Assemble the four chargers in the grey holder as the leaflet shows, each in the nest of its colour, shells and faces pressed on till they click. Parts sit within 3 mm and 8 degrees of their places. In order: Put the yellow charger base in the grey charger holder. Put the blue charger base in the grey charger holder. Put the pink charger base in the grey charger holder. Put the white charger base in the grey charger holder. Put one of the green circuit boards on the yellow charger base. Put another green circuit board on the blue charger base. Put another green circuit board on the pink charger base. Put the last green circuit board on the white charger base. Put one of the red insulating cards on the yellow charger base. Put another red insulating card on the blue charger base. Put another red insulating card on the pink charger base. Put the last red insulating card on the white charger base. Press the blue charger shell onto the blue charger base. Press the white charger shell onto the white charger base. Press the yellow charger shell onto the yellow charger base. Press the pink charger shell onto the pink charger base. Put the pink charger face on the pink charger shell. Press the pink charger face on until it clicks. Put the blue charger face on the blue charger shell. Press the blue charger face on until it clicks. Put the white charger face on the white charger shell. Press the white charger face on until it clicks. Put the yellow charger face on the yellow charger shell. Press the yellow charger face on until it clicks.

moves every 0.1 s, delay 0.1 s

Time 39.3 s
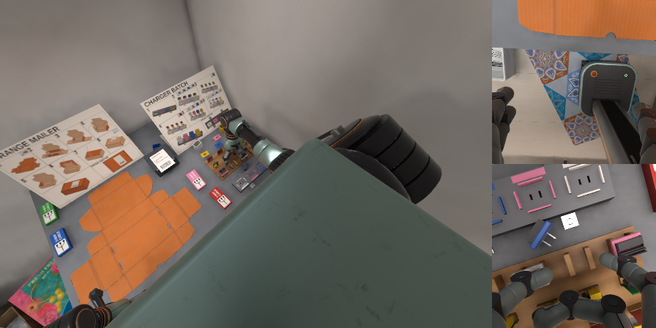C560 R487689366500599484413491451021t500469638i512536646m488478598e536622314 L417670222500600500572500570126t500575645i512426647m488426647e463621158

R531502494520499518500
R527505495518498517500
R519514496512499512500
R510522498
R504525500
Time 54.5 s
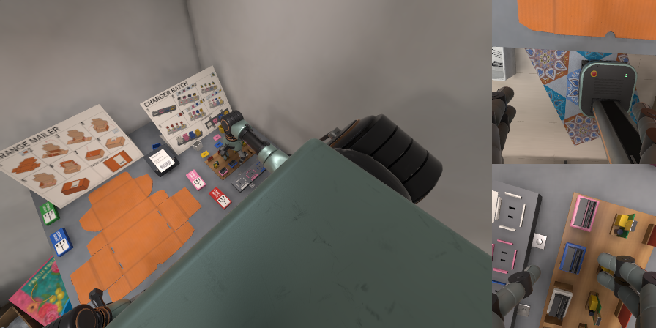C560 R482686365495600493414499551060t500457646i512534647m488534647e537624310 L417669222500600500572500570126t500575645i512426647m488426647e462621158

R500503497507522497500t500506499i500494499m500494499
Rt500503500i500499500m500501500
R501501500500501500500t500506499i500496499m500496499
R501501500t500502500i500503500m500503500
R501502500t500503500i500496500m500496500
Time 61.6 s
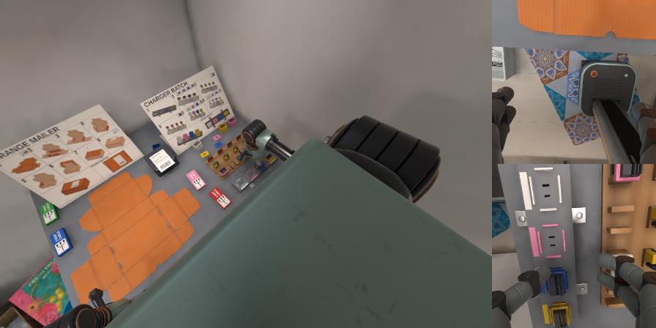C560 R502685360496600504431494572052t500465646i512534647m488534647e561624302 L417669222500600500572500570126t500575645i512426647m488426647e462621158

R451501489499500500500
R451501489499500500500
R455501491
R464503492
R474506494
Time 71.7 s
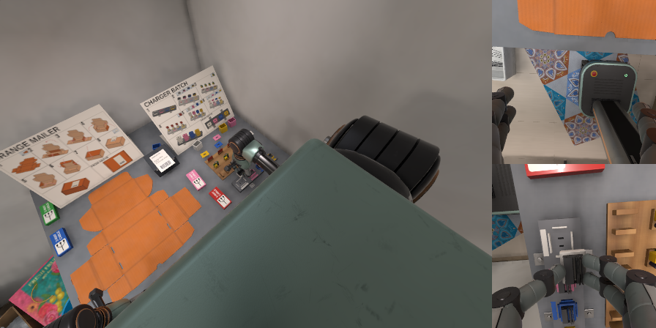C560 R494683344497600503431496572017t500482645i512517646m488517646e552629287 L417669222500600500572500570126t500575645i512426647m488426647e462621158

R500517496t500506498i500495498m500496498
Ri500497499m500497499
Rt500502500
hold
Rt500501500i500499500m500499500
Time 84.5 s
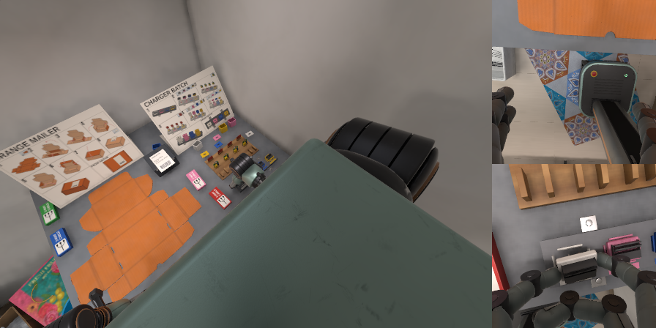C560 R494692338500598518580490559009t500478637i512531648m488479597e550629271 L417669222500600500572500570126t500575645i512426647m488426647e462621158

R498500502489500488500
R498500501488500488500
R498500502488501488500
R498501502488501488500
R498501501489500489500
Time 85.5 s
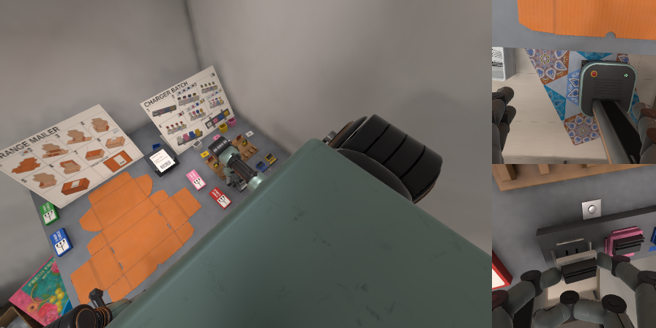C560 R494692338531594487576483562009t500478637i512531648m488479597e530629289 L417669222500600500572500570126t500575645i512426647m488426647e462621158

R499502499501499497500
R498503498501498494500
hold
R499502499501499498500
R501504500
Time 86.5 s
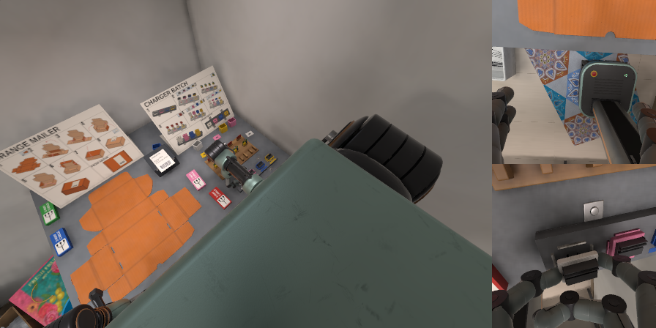C560 R493694338537592490574477564009t500479637i512531648m488479597e527629288 L417669222500600500572500570126t500575645i512426647m488426647e462621158

hold
hold
R501501499
hold
hold
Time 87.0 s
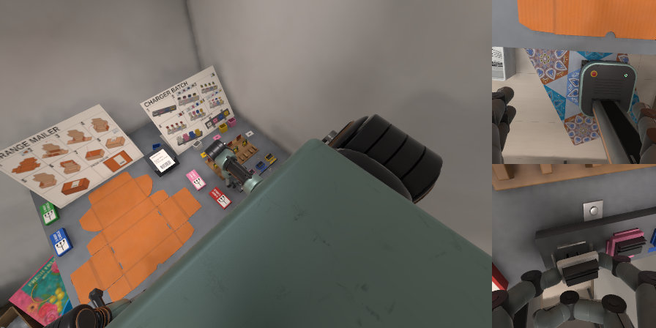C560 R493693338537592490574478564009t500479637i512531648m488479597e527629288 L417669222500600500572500570126t500575645i512426647m488426647e462621158

R500500500
R500499500
R499499499500502500500
R498500498501503500500
hold
hold
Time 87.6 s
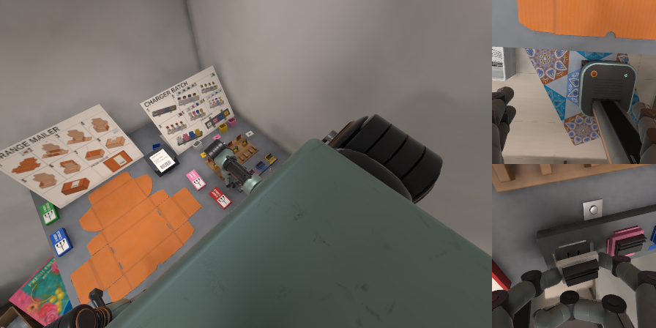C560 R493693337537592489575477562009t500479637i512531648m488479597e526629288 L417669222500600500572500570126t500575645i512426647m488426647e462621158

hold
R501502500
hold
R501502501
R500504500
R500506500
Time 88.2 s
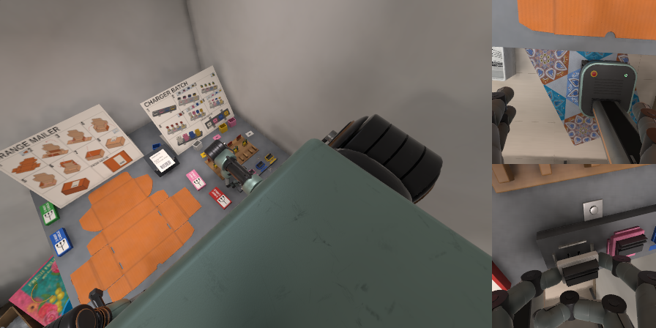C560 R493693338537592490575477562009t500479637i512531648m488479597e526629288 L417669222500600500572500570126t500575645i512426647m488426647e462621158

R500507500
R500507500
R500507500
hold
R501500500t500502500
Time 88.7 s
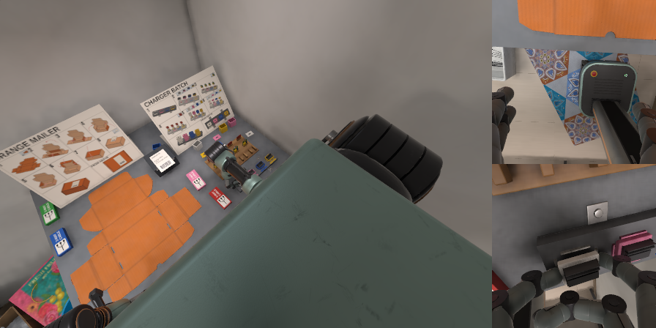C560 R492696338537592489575477562008t500480636i512532648m488479597e526629289 L417669222500600500572500570126t500575645i512426647m488426647e462621158

hold
hold
Rt500503499
hold
hold
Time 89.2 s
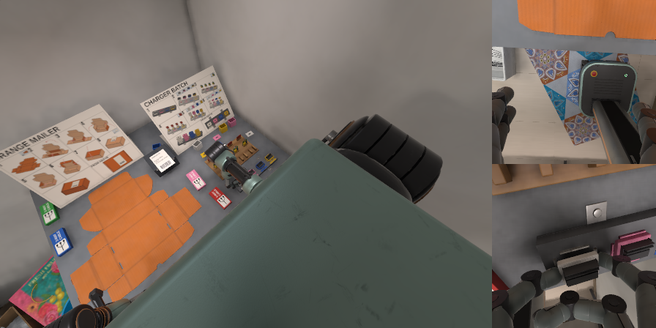C560 R493696338537592490575477562009t500479637i512532648m488479597e526629288 L417669222500600500572500570126t500575645i512426647m488426647e462621158

R500501500500501500500t500491503i500505500
Ri500503499
Rt500490503
Rt500490503i500503499
Rt500492502i500502500
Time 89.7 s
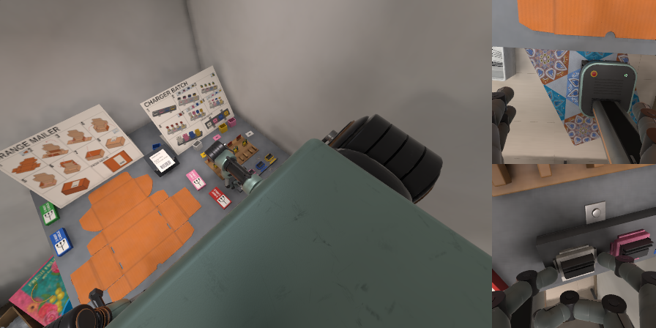C560 R493696338536592489576477561017t500472639i512534647m488479597e526629289 L417669222500600500572500570126t500575645i512426647m488426647e462621158

Rt500495500i500501500
Rt500497499
Rt500497499
Rt500497499
Rt500497499
hold
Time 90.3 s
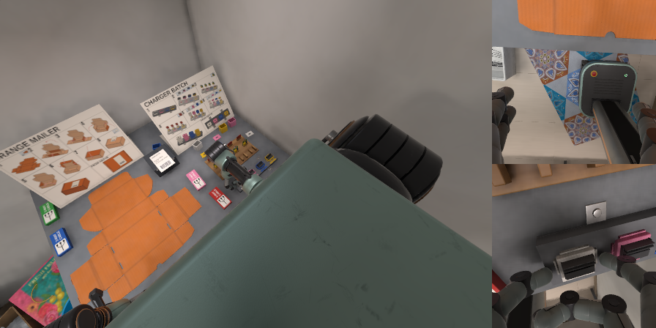C560 R493696338537592489576477561022t500468638i512536647m488479597e526629289 L417669222500600500572500570126t500575645i512426647m488426647e462621158

Rt500500499
R500499500t500502499
R501491500501499502500t500503500
R501481500502499506500t500502501
R503474499504499514500
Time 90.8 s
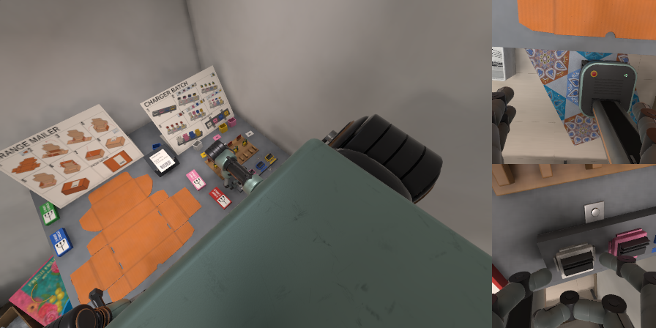C560 R493692338533594491576479561021t500469637i512536647m488479597e529629287 L417669222500600500572500570126t500575645i512426647m488426647e462621158

R503473499505498519500t500500501
R503483499504498515500
R501493500t500499501
Ri500500499
hold
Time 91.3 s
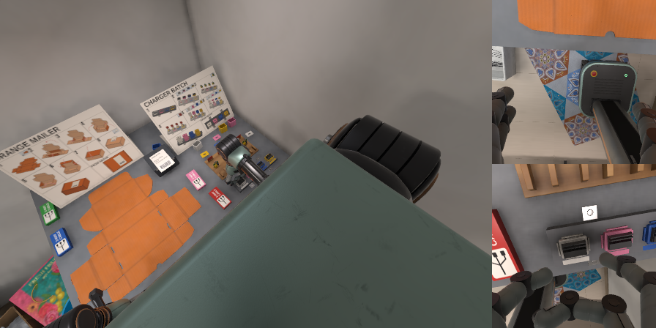C560 R492684338514599496578491562022t500468638i512536647m488479597e539630284 L417669222500600500572500570126t500575645i512426647m488426647e462621158

R500502501499499500500t500486506i500495500m500509523
R502501511499491501500t500481507i500488500m500543549
R504501524499481501500i500488500
R504501537499471502500t500490502i500495500
R504502545498465503500t500493501i500495500
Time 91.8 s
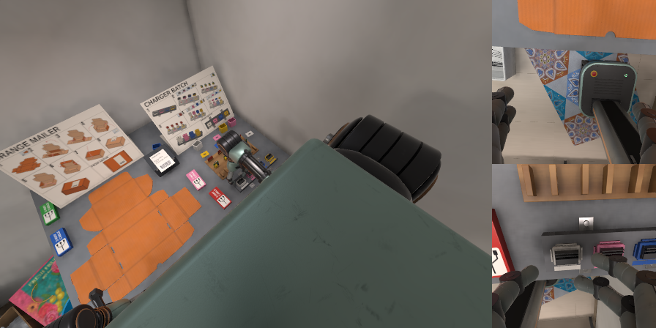C560 R493684344514599497566493575052t500450645i512525647m488513644e540630288 L417669222500600500572500570126t500575645i512426647m488426647e462621158

R504501547498464504500t500495500
R505501548498463504500t500499500
R505501547498462504500t500509499
R505501549499461504500t500516500
R505501548499462504500t500515500
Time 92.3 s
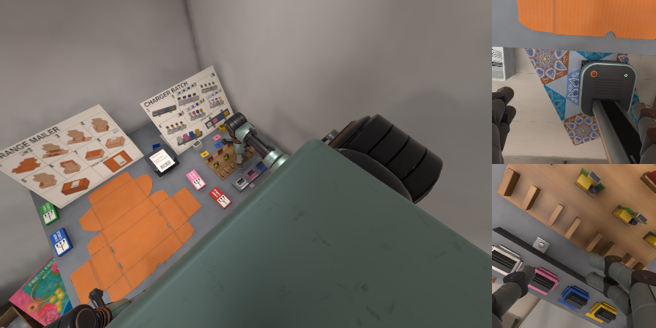C560 R495685369508600501506499600054t500450646i512522647m488521646e542625307 L417669222500600500572500570126t500575645i512426647m488426647e462621158

R505501548499462504500t500512500
R504500548498462503500t500512500
R504500546499463503500t500512500
R504500540499468503500t500513499
R504501529499476503500t500507498i500494498m500495499
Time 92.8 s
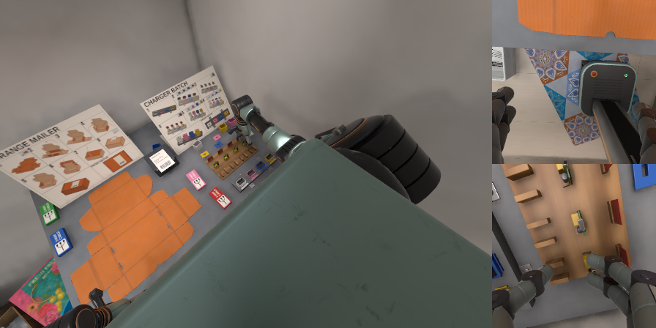C560 R497685395501600500440501580032t500472646i512522647m488521646e536614327 L417669222500600500572500570126t500575645i512426647m488426647e462621158

R502500516500486501500t500503500i500499500m500500501
Rt500506499i500496499m500496499
Rt500514496i500492497m500491497
R500501499t500501500i500502500m500502500
Ri500505501
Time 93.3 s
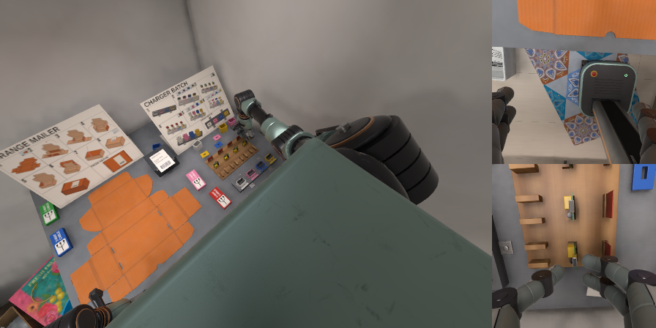C560 R498685399500600500430500572014t500484643i512515644m488515645e534611331 L417669222500600500572500570126t500575645i512426647m488426647e462621158

hold
R500502500t500502501i500498501m500497501
R499509499500500501500t500503501m500496501
R499517499t500504500m500495500
R499520499t500505500i500495500m500494500
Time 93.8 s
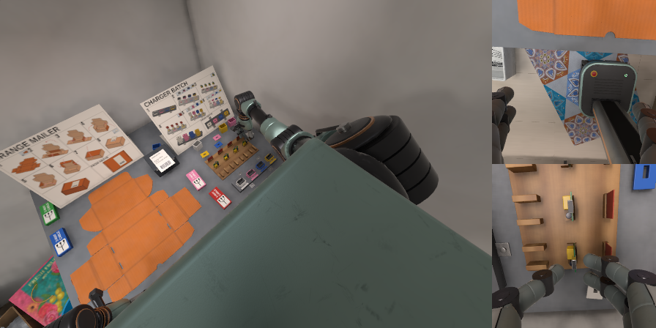C560 R497687399500600500430500572019t500481645i512518646m488517647e533611331 L417669222500600500572500570126t500575645i512426647m488426647e462621158

R500516499t500505500i500495500m500494500
R500509499t500505500m500494500
Rt500505500i500495500m500494500
Rt500505500i500495500m500494499
Rt500505500i500495500m500494499
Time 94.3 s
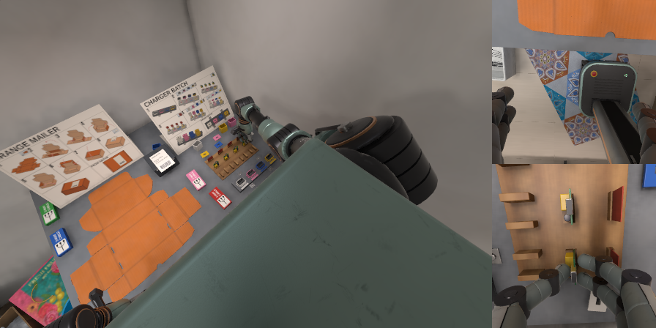C560 R497693399500600500430500572005t500488645i512511647m488509647e530610331 L417669222500600500572500570126t500575645i512426647m488426647e462621158

Rt500499500i500495500m500499500
Rt500499500i500495500
Rt500504498i500498499m500496498
Rt500509496i500498498m500494497
Rt500512495i500496497m500492497
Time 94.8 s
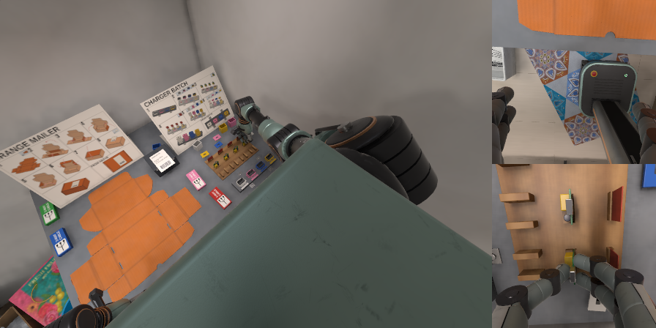C560 R497692399500600500430500572002t500489646i512508647m488508647e530610331 L417669222500600500572500570126t500575645i512426647m488426647e462621158

R500500500t500510496m500493497
R500495500i500494498
R500488500m500492497
R501481500
R502478498
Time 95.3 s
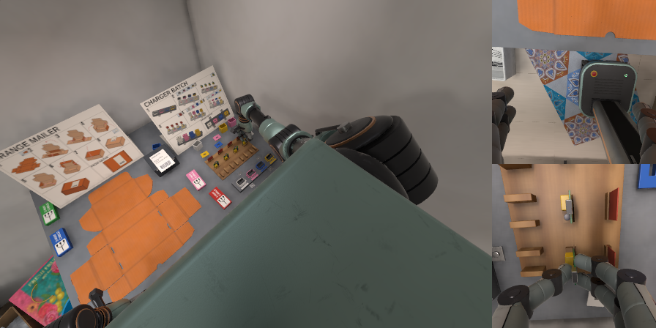C560 R497689399500600500430500572000t500491645i512508647m488508647e532610331 L417669222500600500572500570126t500575645i512426647m488426647e462621158

R507478495
R514481490500501500500
R526489480
R537497471
R542501467
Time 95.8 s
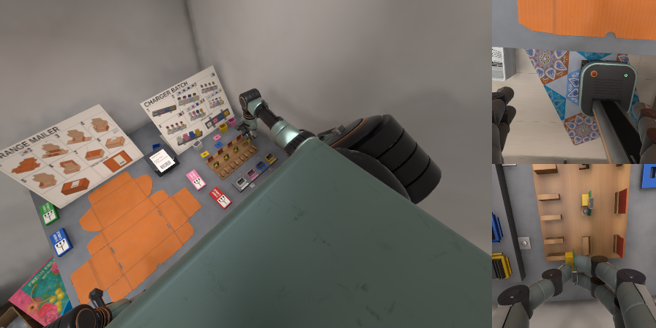C560 R505680393500600501431500572000t500491645i512508647m488508647e544614327 L417669222500600500572500570126t500575645i512426647m488426647e462621158

R543501467
R542501468
R541503469
R531508475
R520512484
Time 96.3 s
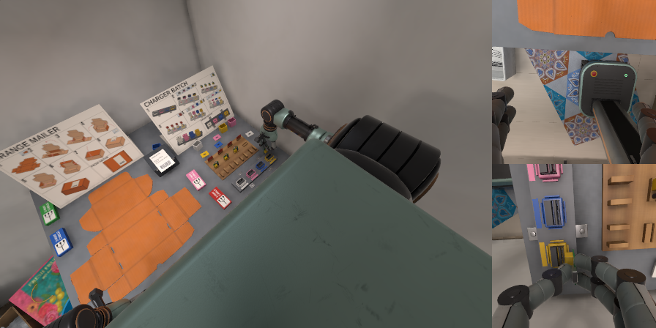C560 R526681377500600501431499572000t500491645i512508647m488508647e574610318 L417669222500600500572500570126t500575645i512426647m488426647e462621158

R509510493
hold
hold
hold
R500501499
R501503499502498502500
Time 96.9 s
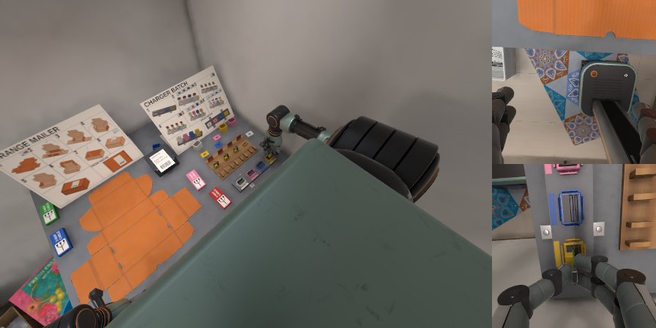C560 R530684375500600500431500572000t500491645i512508647m488508647e580608316 L417669222500600500572500570126t500575645i512426647m488426647e462621158

R501505500504497505500
R500506500
R500506499
R500507500
R500507500t500508497i500493497
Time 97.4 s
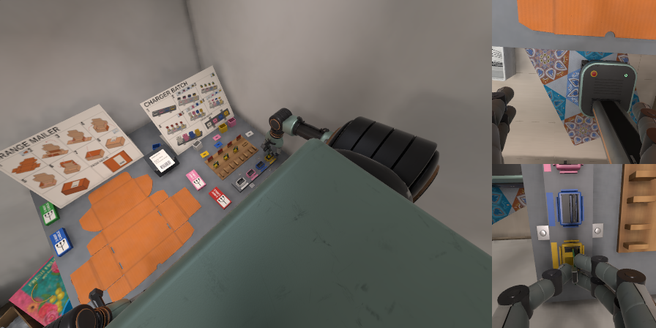C560 R530686375495600503429494570000t500491645i512508647m488508647e582607315 L417669222500600500572500570126t500575645i512426647m488426647e462621158

R500507500
R500505499
hold
R500501500
hold
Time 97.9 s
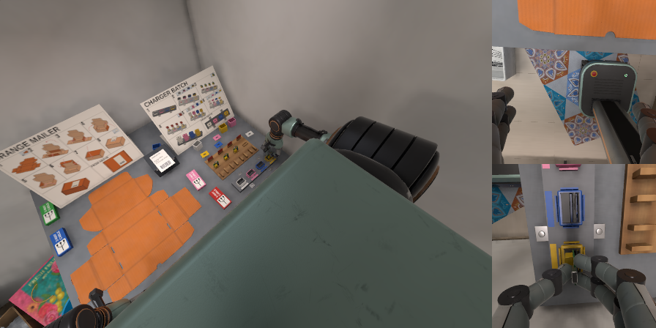C560 R530688375495600504429494570000t500491645i512508646m488508647e581608315 L417669222500600500572500570126t500575645i512426647m488426647e462621158

R500501500
hold
hold
hold
Rt500504499i500497499m500496499
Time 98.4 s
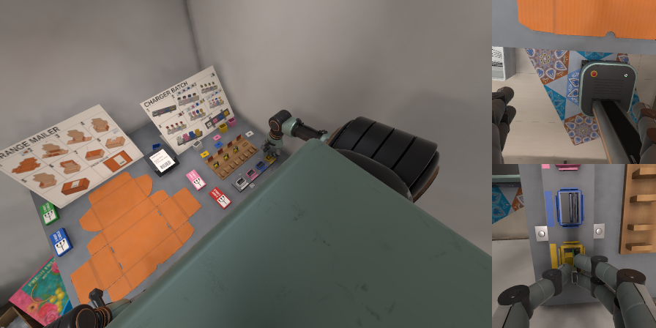C560 R530688375495600504429494570000t500490645i512508646m488508647e581608314 L417669222500600500572500570126t500575645i512426647m488426647e462621158

R500500500t500499500i500499500m500499500
Rt500499500i500502500m500502500
Rt500497500i500503500m500503500
R500500499t500497500i500504500m500504500
R500499499t500492500i500508500m500509500
R500493499t500490500i500511500m500511500
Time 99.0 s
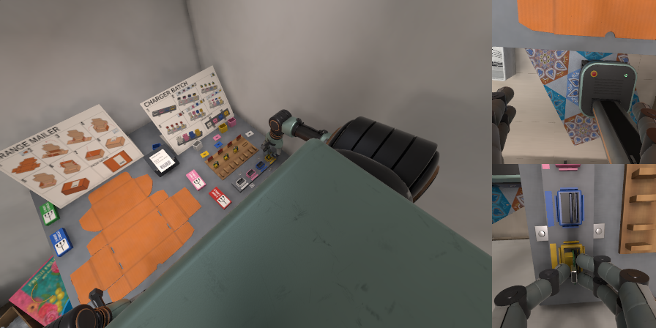C560 R530687375495600503429494570008t500487646i512512647m488511647e582608314 L417669222500600500572500570126t500575645i512426647m488426647e462621158

R500487500
R500480500
R499477500i500502500
R491480502
R481487505
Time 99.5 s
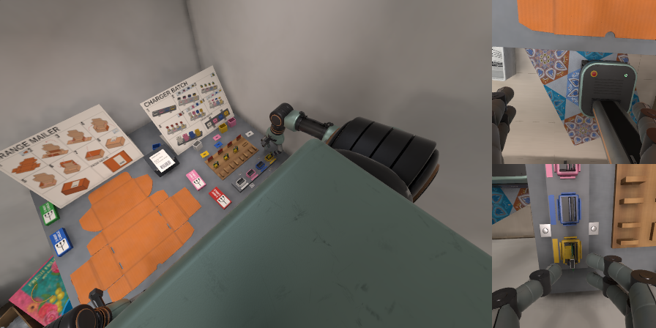C560 R529678375495600504429494570027t500477646i512521647m488521647e586602317 L417669222500600500572500570126t500575645i512426647m488426647e462621158

R467494509499500499500
R457499512
R450501513499501498500
R449501514499501498500m500500499
R448500514499501498500
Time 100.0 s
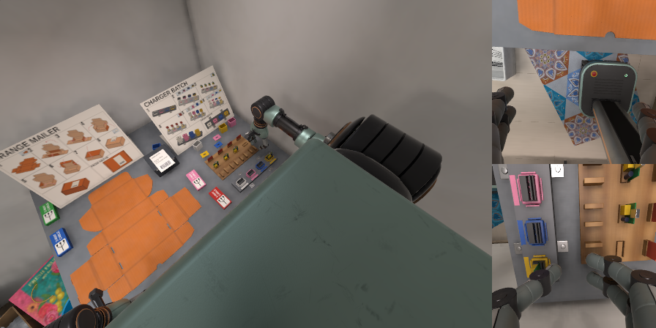C560 R507676381497600502430497571027t500477646i512521647m488521647e560616319 L417669222500600500572500570126t500575645i512426647m488426647e462621158

R450501513499500498500
R452507512499500498500
R458514511
R473521507
R490522503
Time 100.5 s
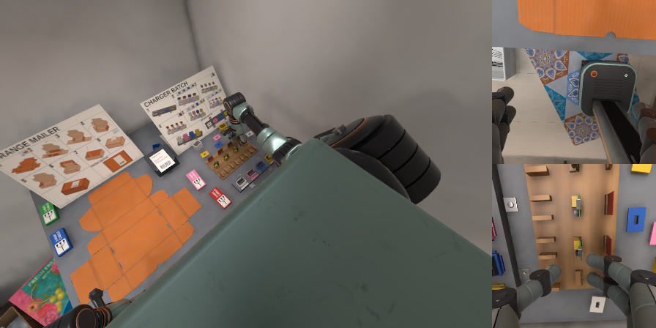C560 R486680387500600499430500571027t500477646i512521647m488521646e535617322 L417669222500600500572500570126t500575645i512426647m488426647e462621158

R499516500
hold
hold
hold
hold
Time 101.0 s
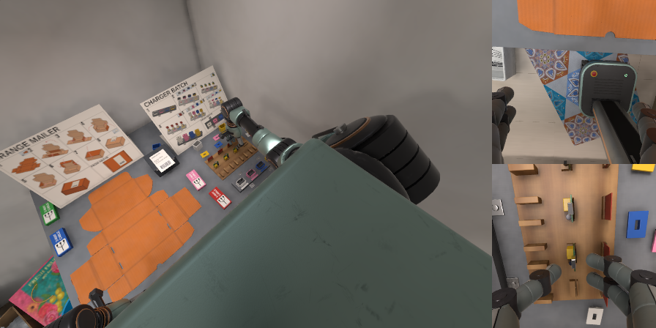C560 R485685387500600500430500571027t500477646i512521647m488521646e530617323 L417669222500600500572500570126t500575645i512426647m488426647e462621158

hold
hold
R501500499
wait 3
R501510500500501500500t500506500i500495500m500496500
R501519500
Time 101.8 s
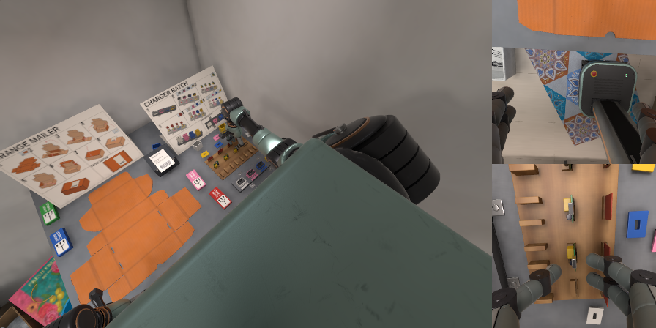C560 R485685387500600500430500571027t500477646i512521647m488521646e530617322 L417669222500600500572500570126t500575645i512426647m488426647e462621158

R501521499t500506500i500495500m500496500
R500515500t500506500i500494500m500496500
R500508500t500506500i500495500m500496500
Rt500506500i500494500m500496500
R501501499t500506500i500494500m500496500
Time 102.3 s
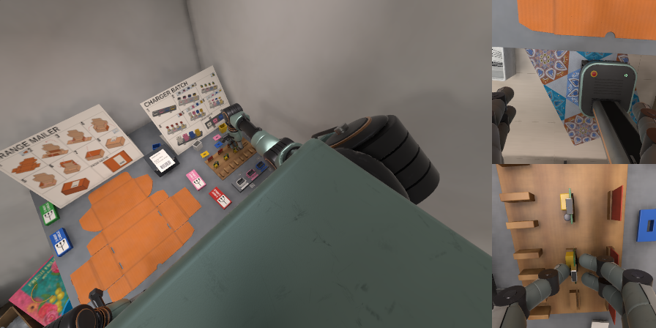C560 R485692387500600500430500572010t500487646i512513647m488515646e528616323 L417669222500600500572500570126t500575645i512426647m488426647e462621158

Rt500506500i500494500m500496500
Rt500505500i500494500m500496501
Rt500500499i500499499m500495500
Rm500495500
Rt500506498i500495498m500498499
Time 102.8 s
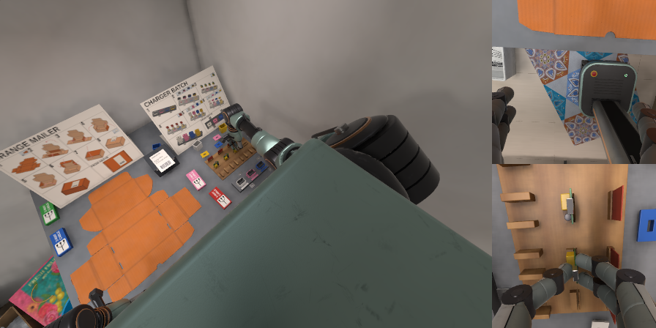C560 R485692387500600500430500572002t500490646i512510647m488510647e528616323 L417669222500600500572500570126t500575645i512426647m488426647e462621158

Rt500510497i500493498m500498499
R500500500t500513495i500491497m500496497
R500495500m500493497
R500489500i500490496
R501482500
